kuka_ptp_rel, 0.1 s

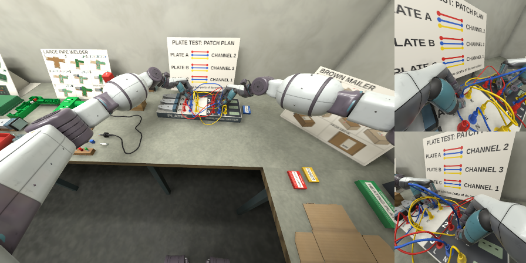R joints 108 46 -95 85 98 -28 32, 854 -110 849, -14 58 -81, 98 19 -3, 0, tips 21 47 153, 24 72 154, 9 56 79. L joints 94 31 -68 61 110 -47 -2, 920 69 847, -24 -63 -74, -92 39 -4, 0, tips 22 -44 153, 25 -70 155, 9 -56 79. Torso joints 407. Base. Camera 219 3 1353, 63 3 -77, 4 -100 0

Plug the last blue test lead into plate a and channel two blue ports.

L: GRIP(0.6)
